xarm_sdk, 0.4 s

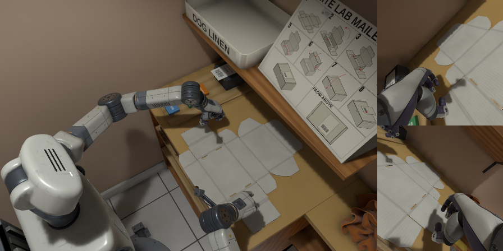R 491 -180 881, 16 0 -99, 99 3 16, 18, tips 17 24 106, 17 70 107, 6 43 74, -10 40 66, -22 39 60. L 648 172 880, -16 4 -99, -96 25 16, 18, tips 17 -24 106, 17 -70 107, 6 -43 74, -10 -40 66, -22 -39 60. Base. Camera 189 -404 1894, 30 50 -81, 79 -60 -8
right.set_servo_cartesian([490.9, -179.7, 880.7, 171.0, 0.0, 91.6])
right.set_gripper_position(160)
right.move_thumb(16.7, 23.7, 106.2)
right.move_index(17.0, 70.0, 107.5)
right.move_middle(6.0, 43.5, 74.1)
right.move_ring(-9.9, 40.0, 66.3)
right.move_little(-21.6, 39.2, 59.7)
left.set_servo_cartesian([647.6, 172.2, 879.8, 170.6, -0.1, -104.5])
left.set_gripper_position(160)
left.move_thumb(17.0, -23.6, 106.3)
left.move_index(17.0, -70.1, 107.2)
left.move_middle(6.0, -43.3, 74.2)
left.move_ring(-9.8, -40.0, 66.4)
left.move_little(-21.5, -39.1, 59.8)
base.move(0.0, 0.0, 0.0)

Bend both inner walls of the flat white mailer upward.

right.set_servo_cartesian([491.2, -180.5, 858.6, 171.0, 0.0, 91.6])
right.set_gripper_position(163)
right.move_thumb(17.4, 23.4, 106.2)
right.move_index(16.9, 70.9, 107.7)
right.move_middle(6.0, 43.3, 74.7)
right.move_ring(-9.8, 40.1, 66.7)
right.move_little(-20.5, 39.2, 59.7)
left.set_servo_cartesian([646.5, 170.8, 857.4, 170.8, -0.1, -104.5])
left.set_gripper_position(158)
left.move_thumb(16.9, -24.4, 106.3)
left.move_index(17.0, -70.2, 107.2)
left.move_middle(6.0, -43.3, 74.3)
left.move_ring(-9.9, -40.0, 66.6)
left.move_little(-20.9, -39.2, 60.2)
